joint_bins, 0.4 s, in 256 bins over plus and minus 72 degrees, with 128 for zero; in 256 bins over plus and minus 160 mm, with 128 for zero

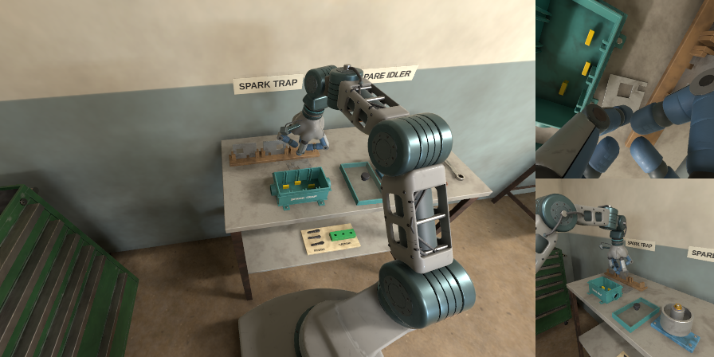R joints 77 -82 34 67 -14 71 40, 589 -78 109, 12 9 -99, 93 -37 8, 2, tips 0 0 157, 20 0 125, 0 21 124, -21 0 125. Torso joints 540. Base. Camera 17 148 650, 65 -13 -75, -20 -98 0

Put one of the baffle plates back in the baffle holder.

131 127 139 130 128 114 117 3 128 128 128 128 128 128 128 128 128 128 128 128 128 128 128 128
